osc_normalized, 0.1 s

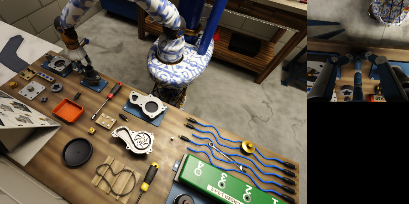R 360 -372 14, 0 0 -100, 40 92 0, 10, tips 0 -12 146, 11 7 146, -11 7 146. Base. Camera 753 231 671, -50 -22 -84, -47 88 5

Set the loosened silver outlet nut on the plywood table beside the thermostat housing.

[0.000, 0.000, 0.040, 0.000, 0.000, 0.000, 0.82, 0.000, 0.000, 0.000, 0.010, 0.002, 0.002, 0.000, 0.000, 0.000, 0.000, 0.000, 0.000]
